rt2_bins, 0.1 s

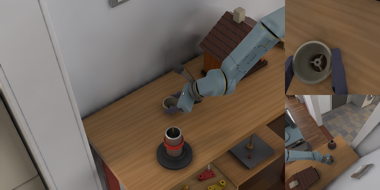R 662 334 29, 65 48 -59, 59 -81 0, 56. Camera -135 897 1080, 60 -34 -72, -56 -82 -9

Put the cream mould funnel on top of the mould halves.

0 128 128 133 128 128 128 77
